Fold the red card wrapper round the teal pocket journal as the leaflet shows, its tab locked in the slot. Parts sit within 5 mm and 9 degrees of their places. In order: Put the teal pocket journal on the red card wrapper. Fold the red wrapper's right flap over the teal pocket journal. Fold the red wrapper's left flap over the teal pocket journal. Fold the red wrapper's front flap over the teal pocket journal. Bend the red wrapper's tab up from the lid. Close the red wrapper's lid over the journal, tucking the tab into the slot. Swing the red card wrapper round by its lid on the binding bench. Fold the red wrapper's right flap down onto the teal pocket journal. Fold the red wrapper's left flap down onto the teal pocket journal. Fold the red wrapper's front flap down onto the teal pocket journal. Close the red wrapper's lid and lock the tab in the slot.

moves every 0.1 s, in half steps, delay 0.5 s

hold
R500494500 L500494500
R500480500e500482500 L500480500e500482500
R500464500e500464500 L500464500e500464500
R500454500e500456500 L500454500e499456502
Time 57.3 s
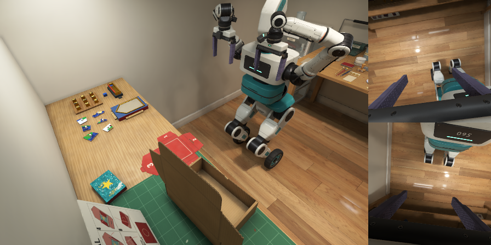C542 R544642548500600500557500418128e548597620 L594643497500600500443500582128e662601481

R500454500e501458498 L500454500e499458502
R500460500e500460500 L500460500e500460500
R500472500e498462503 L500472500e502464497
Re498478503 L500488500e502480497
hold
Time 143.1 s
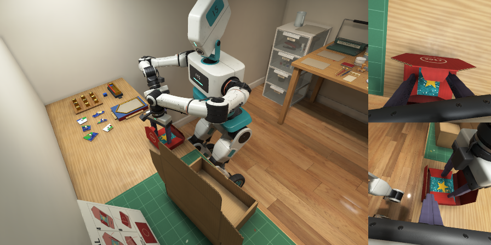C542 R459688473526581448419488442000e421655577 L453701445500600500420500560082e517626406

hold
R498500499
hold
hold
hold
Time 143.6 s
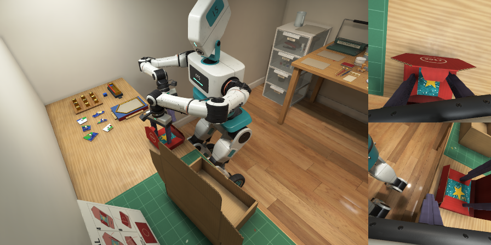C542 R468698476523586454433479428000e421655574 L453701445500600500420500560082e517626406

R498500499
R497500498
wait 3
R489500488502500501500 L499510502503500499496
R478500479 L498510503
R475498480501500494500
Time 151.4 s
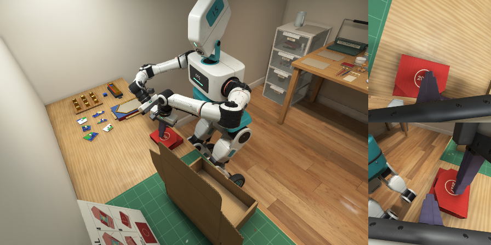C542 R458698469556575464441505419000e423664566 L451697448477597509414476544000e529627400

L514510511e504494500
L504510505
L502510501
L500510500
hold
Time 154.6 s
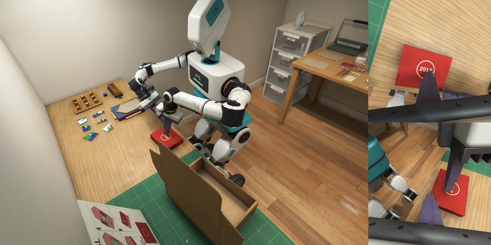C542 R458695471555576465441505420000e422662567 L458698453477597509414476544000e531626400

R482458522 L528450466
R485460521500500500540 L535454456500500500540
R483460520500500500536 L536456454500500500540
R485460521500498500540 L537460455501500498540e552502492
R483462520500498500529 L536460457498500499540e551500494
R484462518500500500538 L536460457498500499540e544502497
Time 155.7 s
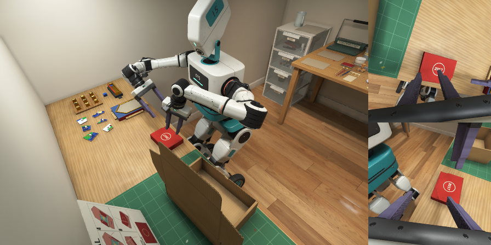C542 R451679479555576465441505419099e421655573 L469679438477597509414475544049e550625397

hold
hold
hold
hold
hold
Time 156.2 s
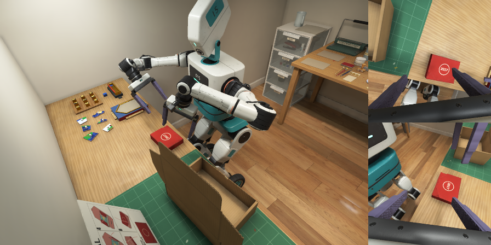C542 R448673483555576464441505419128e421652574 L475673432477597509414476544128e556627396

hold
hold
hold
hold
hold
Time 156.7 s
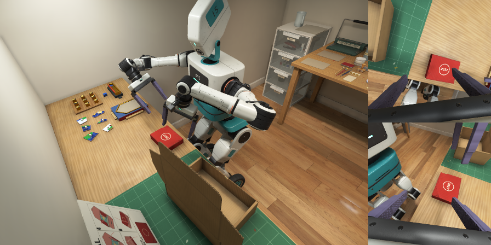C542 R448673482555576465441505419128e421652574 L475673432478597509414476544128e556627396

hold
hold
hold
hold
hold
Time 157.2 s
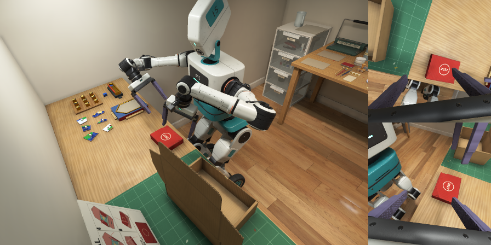C542 R448673482555576465441505419128e421652574 L475673432478597509414476544128e556627396

done
